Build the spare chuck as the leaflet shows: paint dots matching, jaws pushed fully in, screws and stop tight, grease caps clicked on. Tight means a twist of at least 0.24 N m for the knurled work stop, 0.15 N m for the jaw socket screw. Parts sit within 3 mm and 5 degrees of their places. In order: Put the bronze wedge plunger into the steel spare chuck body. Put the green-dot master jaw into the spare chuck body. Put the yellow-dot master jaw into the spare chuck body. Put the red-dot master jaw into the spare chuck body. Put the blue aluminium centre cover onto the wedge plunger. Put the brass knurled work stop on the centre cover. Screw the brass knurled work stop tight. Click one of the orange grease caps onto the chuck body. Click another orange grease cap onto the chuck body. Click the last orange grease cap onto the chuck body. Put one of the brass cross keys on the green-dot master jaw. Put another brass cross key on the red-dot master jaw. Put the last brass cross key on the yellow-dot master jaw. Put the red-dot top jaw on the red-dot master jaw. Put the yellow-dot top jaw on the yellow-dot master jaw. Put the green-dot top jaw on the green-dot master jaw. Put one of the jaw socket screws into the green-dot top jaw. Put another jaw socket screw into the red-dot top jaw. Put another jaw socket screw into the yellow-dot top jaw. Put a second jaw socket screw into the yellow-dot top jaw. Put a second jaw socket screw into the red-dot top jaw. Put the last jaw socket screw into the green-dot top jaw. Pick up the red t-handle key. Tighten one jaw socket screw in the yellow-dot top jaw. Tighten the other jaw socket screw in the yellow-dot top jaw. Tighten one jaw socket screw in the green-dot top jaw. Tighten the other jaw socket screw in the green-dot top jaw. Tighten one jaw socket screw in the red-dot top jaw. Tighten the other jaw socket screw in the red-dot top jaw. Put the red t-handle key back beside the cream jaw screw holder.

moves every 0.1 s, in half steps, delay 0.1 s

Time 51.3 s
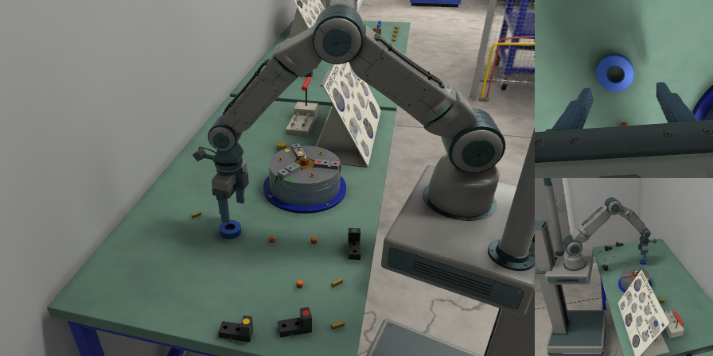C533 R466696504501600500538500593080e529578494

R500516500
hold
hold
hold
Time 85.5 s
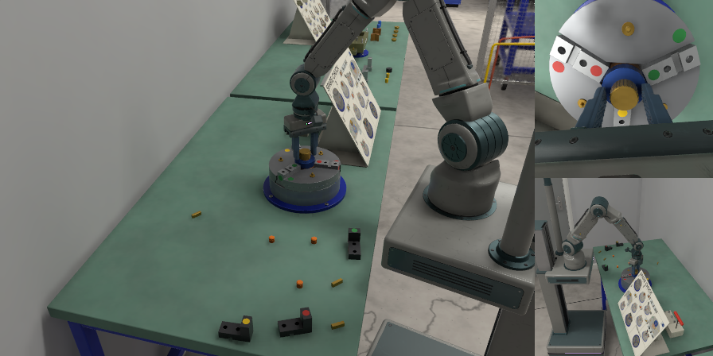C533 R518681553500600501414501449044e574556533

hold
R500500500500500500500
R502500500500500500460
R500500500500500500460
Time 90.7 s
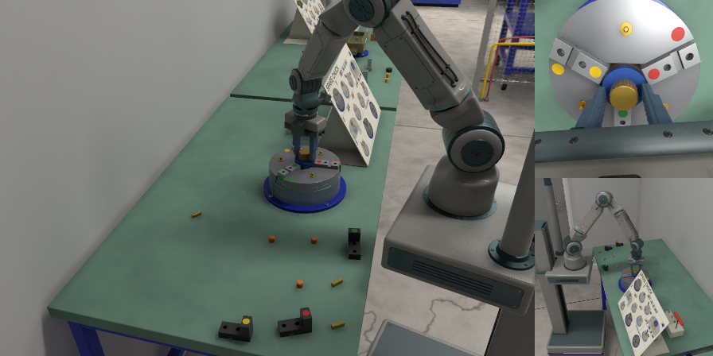C533 R518681553500600501584500445044e549558501

R502500500500398500500
R502500500500398498500
R500500500500398498500
R498500500500398500500
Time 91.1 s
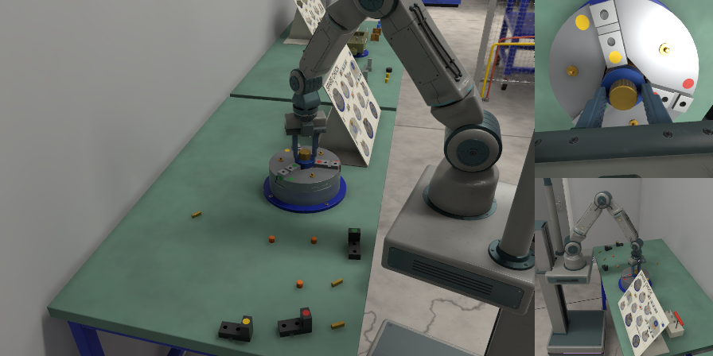C533 R518681553500600501598500520044e554556508

R500500500500398500500e517496521
R502500500500398498500
R500500500500398498500
R500500500500398500500
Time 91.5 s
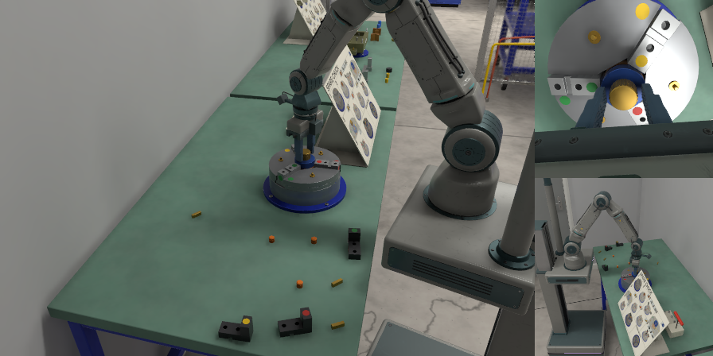C533 R518681553500600501548499588044e559555514

R500500500500398500500
R500500500500398498500
R500498500500404498500
R500500500500440500500
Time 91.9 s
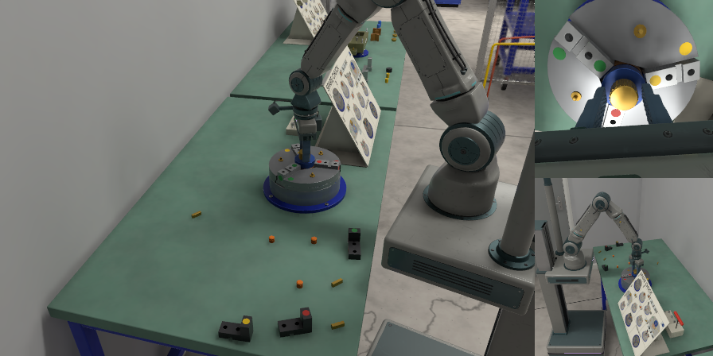C533 R518681553500600501473499596044e564554520

hold
R500500500500498500500
hold
R500500500500500500460
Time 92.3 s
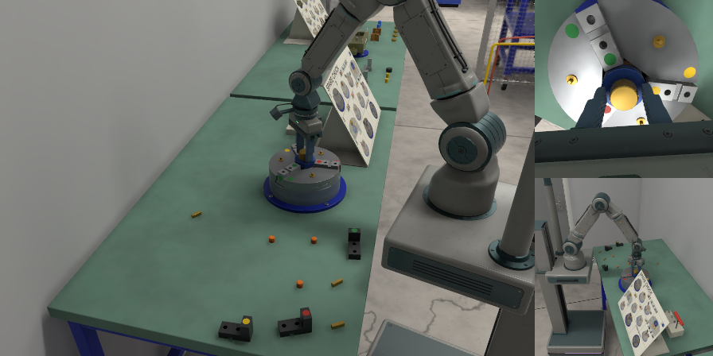C533 R518681553500600501456499590044e564554521

R500500500500500500460
R500500500500500500465
hold
R500500500500510500500
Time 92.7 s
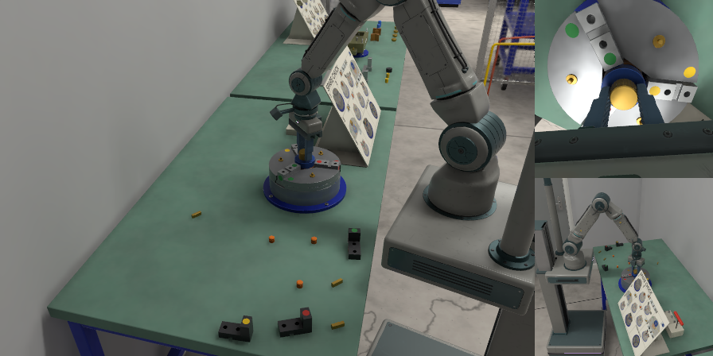C533 R518681553500600501456499590032e564554521

R500500500500524500500
R500502500500548500500
R500502500500580502500
R500502500500602502500
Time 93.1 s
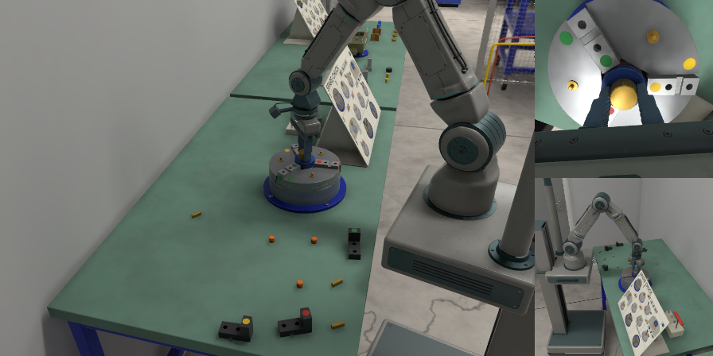C533 R518681553500600501474499597032e563554519

R500502500500608502500
R500500500500608502500
R500500500500608502500
R500500500500608502500
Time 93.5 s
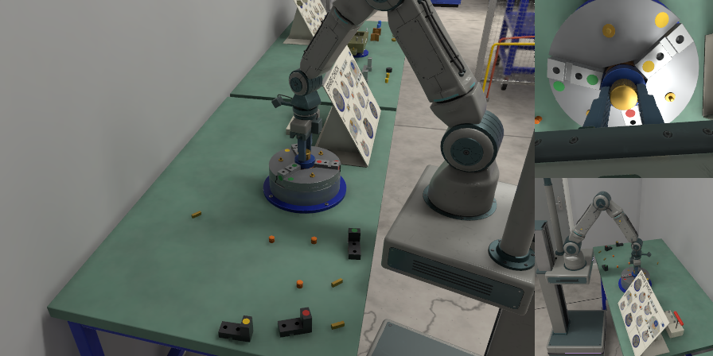C533 R518681553500600501559499581032e558555512

R500500500500608502500
R500500500500606502500
R500500500499606504500e474508471
R500500500499608504500
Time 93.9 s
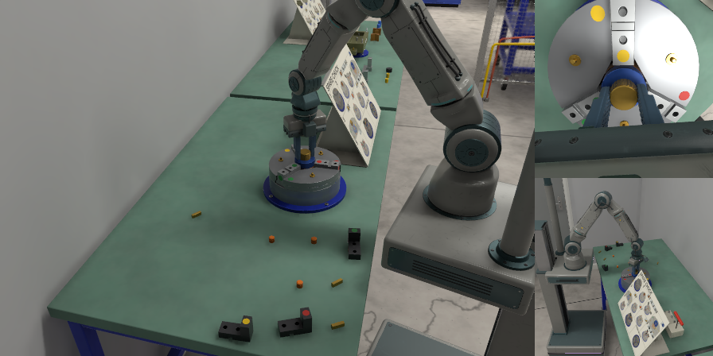C533 R518681553501600501599499513032e552557505

R500500500499608504500
R500500502501608502500
R500500502501608502500
R500500502501608502500
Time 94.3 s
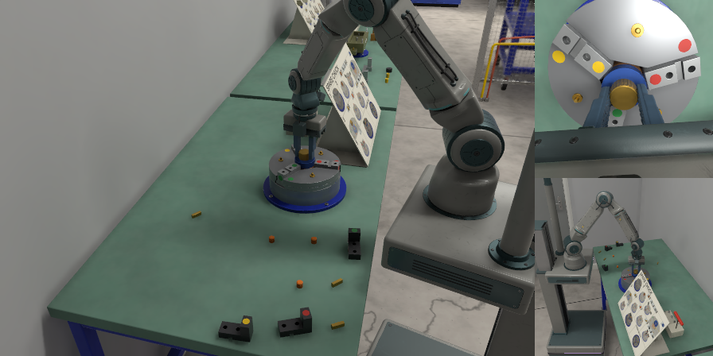C533 R518681553501600500577500436032e547559499

R500500502501606502500
R500498500501606502500
R500498500501608502500
R500498500502586500500
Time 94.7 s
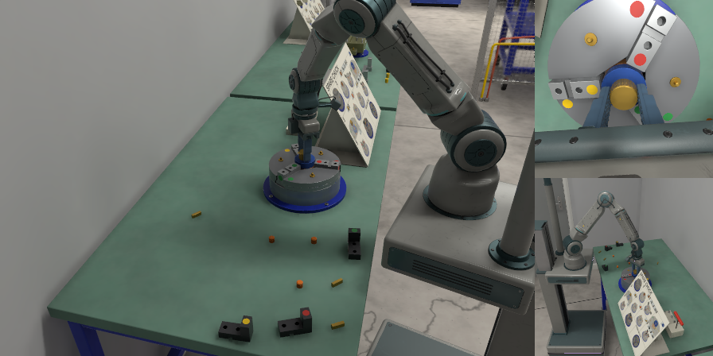C533 R518681553500600500508500400033e542563493

R500498500502544500500
hold
R502500500
hold
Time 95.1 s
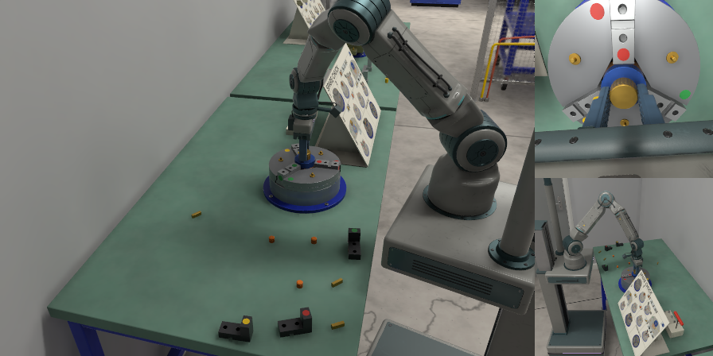C533 R518681553499600501480500402033e540564491

R502500500500502498515
hold
hold
hold
